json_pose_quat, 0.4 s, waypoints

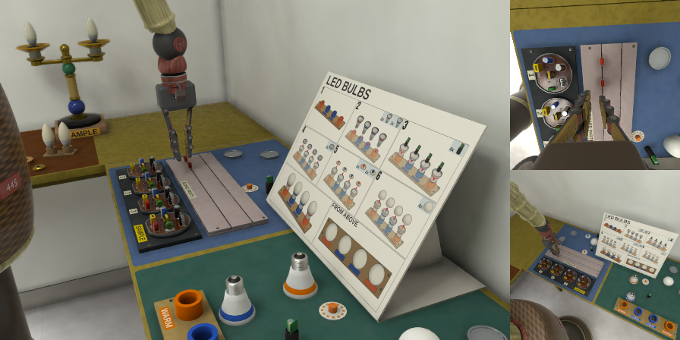R 387 446 854, 0 -1 -100, 89 46 0, 17. Base. Camera 735 -704 1286, -13 91 -39, 99 11 -6
{"arm": {"position": [0.387, 0.446, 0.854], "rotation": [0.002, 0.521, 0.854, -0.003], "gripper": 0.017}, "base": [0.000, 0.000, 0.000]}

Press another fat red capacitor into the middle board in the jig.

{"arm": {"position": [0.391, 0.480, 0.838], "rotation": [-0.001, 0.521, 0.854, 0.001]}}
